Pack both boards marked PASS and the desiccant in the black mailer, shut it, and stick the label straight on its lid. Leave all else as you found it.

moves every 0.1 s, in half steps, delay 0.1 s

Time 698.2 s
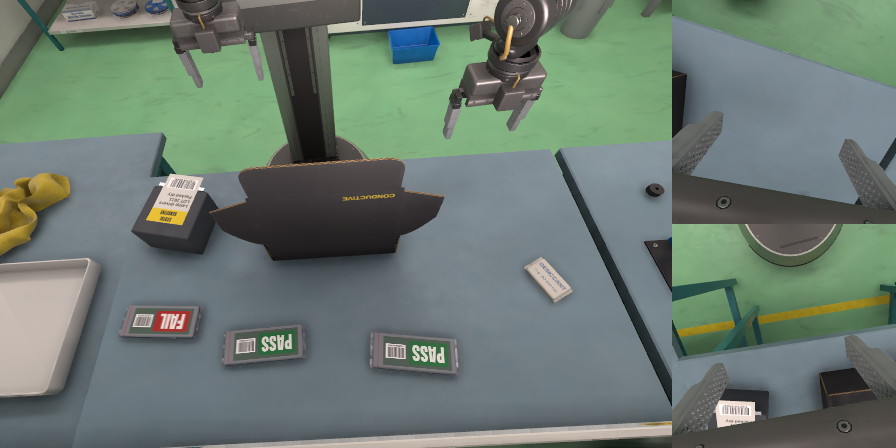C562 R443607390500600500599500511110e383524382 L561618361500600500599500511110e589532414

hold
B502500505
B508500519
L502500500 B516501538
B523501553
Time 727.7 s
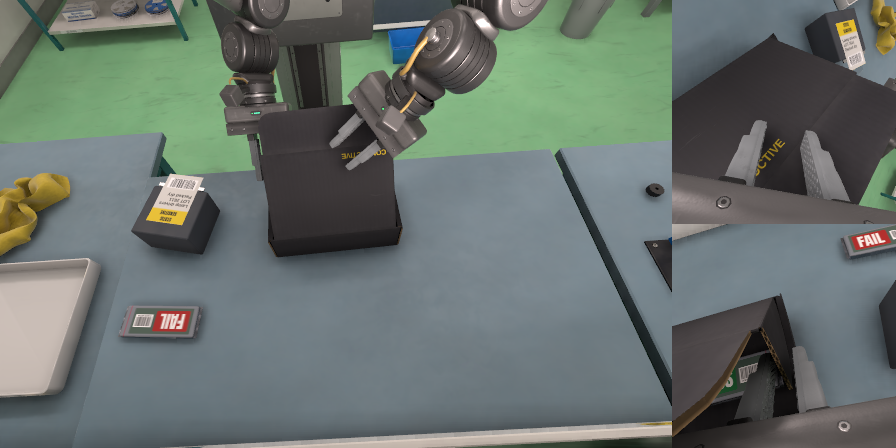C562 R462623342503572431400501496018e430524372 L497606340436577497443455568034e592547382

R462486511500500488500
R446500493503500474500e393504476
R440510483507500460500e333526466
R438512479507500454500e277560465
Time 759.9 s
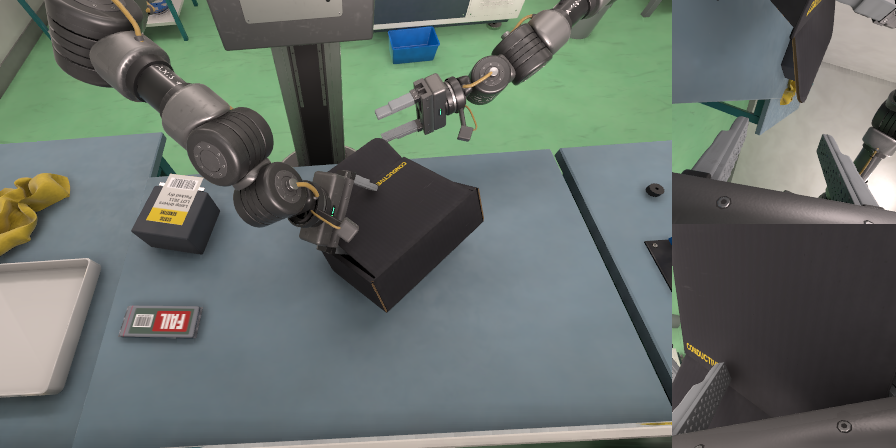C562 R508632324559576525470550419106e420561355 L516625373406525475476403490065e627584429

R494502504522524516500
R484502514522524514500
R476502519520524512500
R482502514512516508500
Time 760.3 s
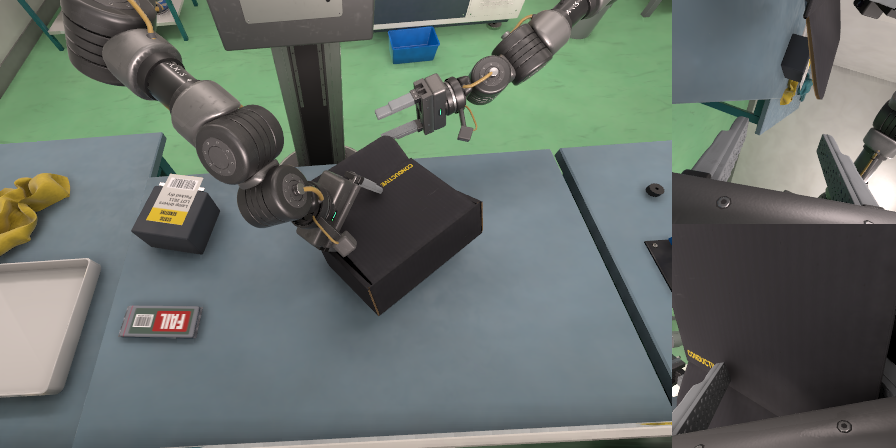C562 R506633325555578528452558434106e424561356 L516625373406525475476403490065e627584429

hold
hold
hold
R504502496
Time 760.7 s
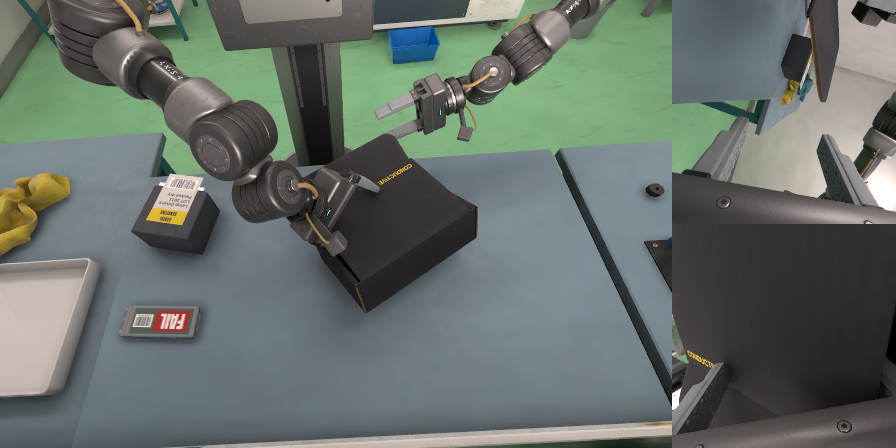C562 R504633326555579528447559439106e421561356 L516625373406525475476403490065e627584429

R508500490
R512500482500502500500
R515500476
R519502472498502500500
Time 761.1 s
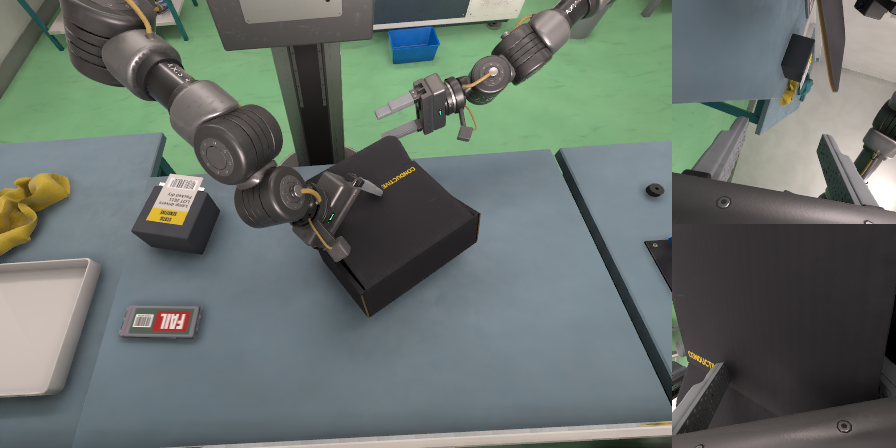C562 R506632324555578528447559440106e424561356 L516625373406525475476403490065e627584429

R519502472498502500500
R517504476498504500500
R514506480
R508504486
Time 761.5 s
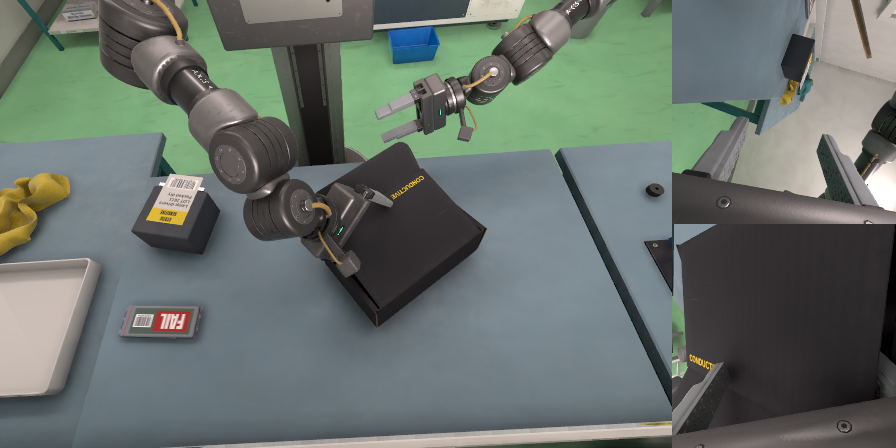C562 R510633318556578527445559441106e432564358 L516625373406525475476403490065e627584429

R504502490
R498492490
R490482486
R482466478
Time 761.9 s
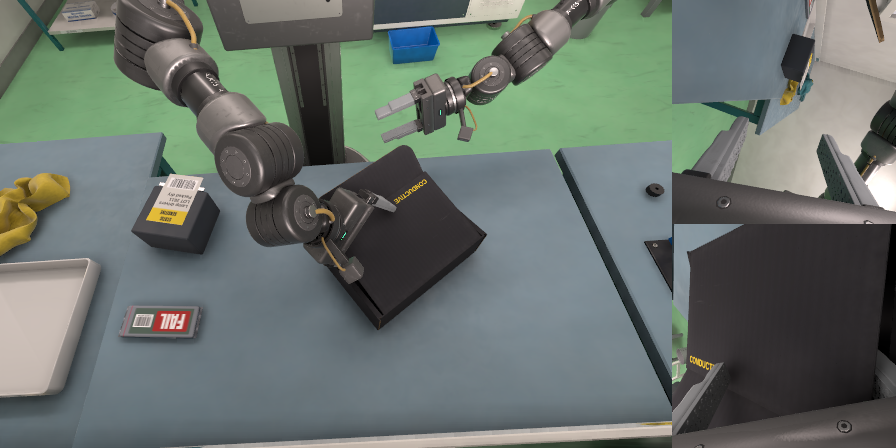C562 R510632316556579527445559441106e436566359 L516625373406525475476403490065e627584429

R475454473
R469444469
R465440467
R461436469
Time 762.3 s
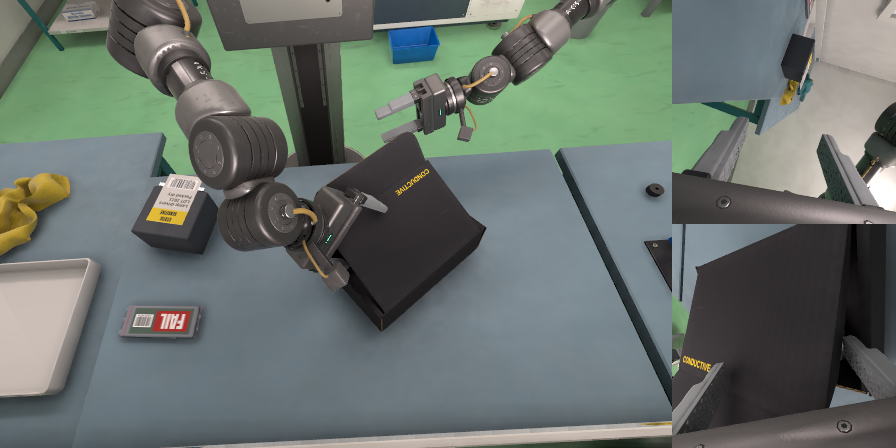C562 R505622310556579526445559440106e437563359 L516625373406525475476403490065e627584429

R457436473
R460442479
R466452483
R464466481
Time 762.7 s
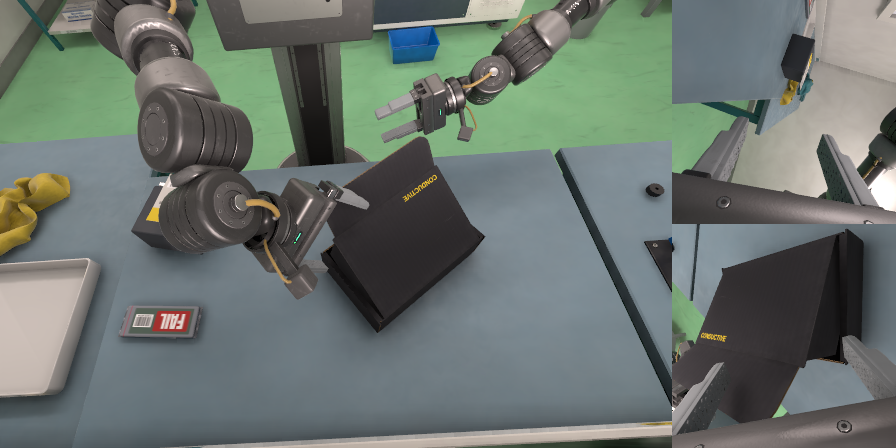C562 R497610305556579526445558440106e436558360 L516625373406525475476403490065e627584429

R462476479
R474488485
R490496494
hold
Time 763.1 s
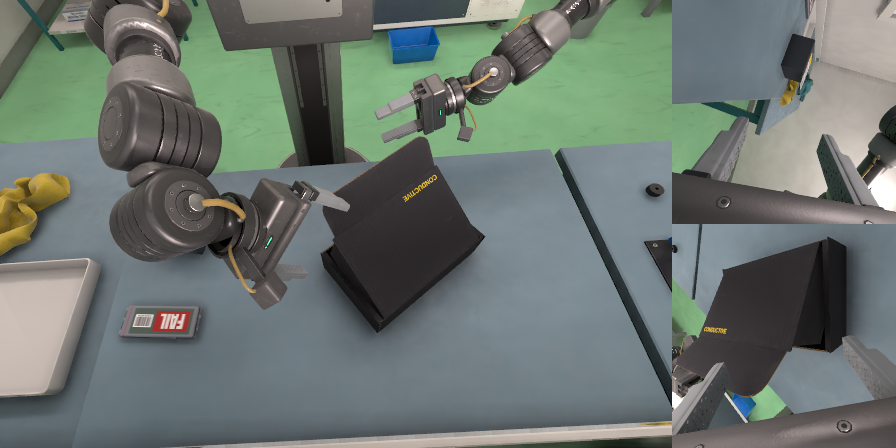C562 R490606301556579526445559440106e434559359 L516625373406525475476403490065e627584429

hold
hold
R486494492500502498500 L504500494516494500460
R472488487498502496500 L508500488530486497460
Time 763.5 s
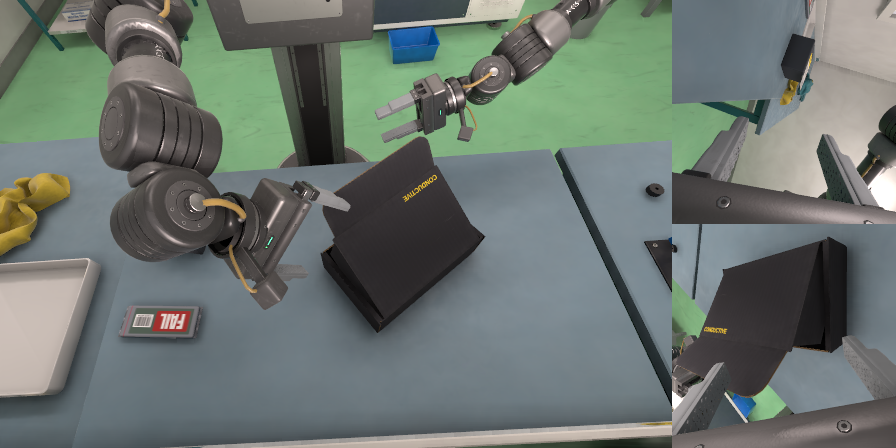C562 R491605301556579526445559440106e434559359 L516625373406525475476403490065e627584429

R458486499494504492500 L512500484540480497460
R450486519492506492500e400426496 L514500484546476497464
R443486535490506492500e370438497 L516502482550472497500
R433496549488506490500e332476500 L522502478554468499500
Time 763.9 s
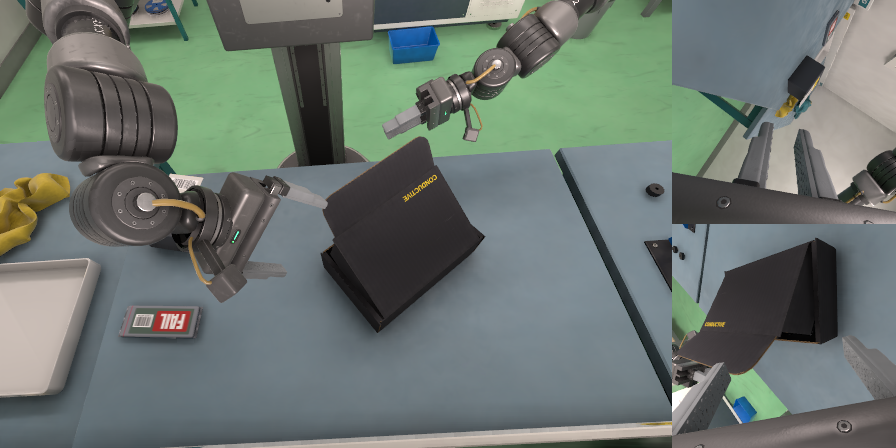C562 R483603301560577522446559440106e421550358 L519625370410534472479410461021e628582429

R419508556484506490500e304514506 L529504469560462501500
R407522552484506490500 L533504463562456501500
R403536546488506490500 L537502461562452501500
R409542542492506492500 L539500463560450503500
